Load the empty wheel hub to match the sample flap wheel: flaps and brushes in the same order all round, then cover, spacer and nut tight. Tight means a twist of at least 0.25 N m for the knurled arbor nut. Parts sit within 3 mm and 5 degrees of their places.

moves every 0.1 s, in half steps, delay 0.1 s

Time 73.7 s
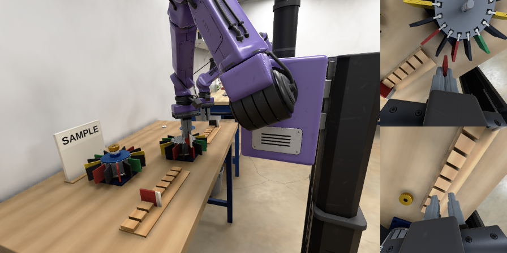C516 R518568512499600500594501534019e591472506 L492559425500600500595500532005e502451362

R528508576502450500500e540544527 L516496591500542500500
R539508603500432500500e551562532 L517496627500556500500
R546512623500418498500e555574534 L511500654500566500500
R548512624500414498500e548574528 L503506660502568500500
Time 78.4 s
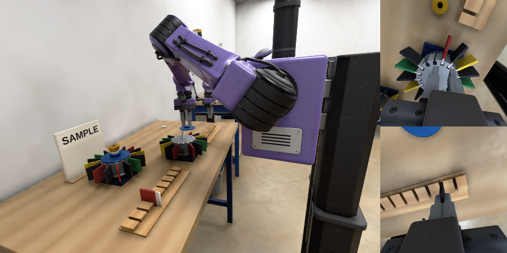C516 R524571537500600500551500586005e598484513 L489557457500600501599501485019e485470375

R430468385498550500500 L455498349498436498500e488440383
R430470385498550500500 L457512349498436498500e495450386
R430472385498550502500 L458520351498436498500e501460390
R430474383498552502500 L455528349498436500500e505466395
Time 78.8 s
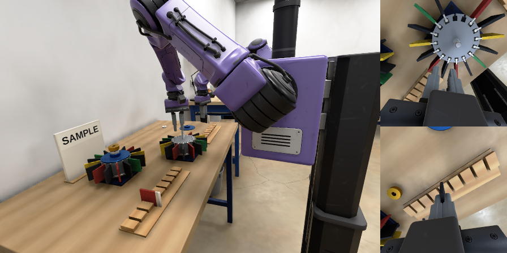C516 R512565517501600501575499566005e585473507 L481557431500600501597500523019e484461354

R430476383498552502500 L455532349498436500500e512474399
R430478383498552500500 L455532349498436500500e516478400
R428482384498550500500 L457534349498436498500e520484404
R430488385498550502500 L458534351498436498500e522488408
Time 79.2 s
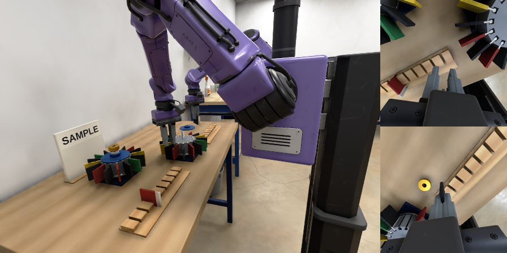C516 R500561496500600500592499539005e571464496 L473562405500600501581500558019e486456336

R433496393500548502500 L458534351498436500500e527492413
R440502403500544502500 L458532357498438500500
R452508424498534502500 L463528373498446500500
R465512445498524502500 L469524392498454500500
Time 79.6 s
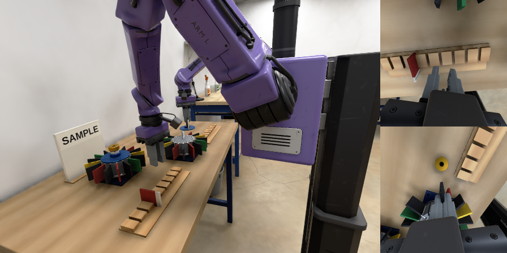C516 R488560478501600501599499511005e558460484 L465568379500600501554499584019e491456321

R482514471 L480518425496468500500
R493512489500506500500 L486512453496480500500e507500483
L494508478
L497504490498496500500
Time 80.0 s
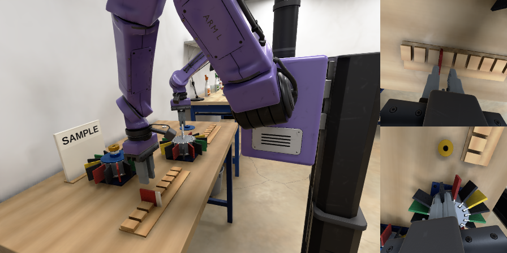C516 R485562472500600500600500503005e554461481 L462571366500600500537499593019e493456317

hold
R500500500 L500500498
hold
hold
R500504500 L500504500
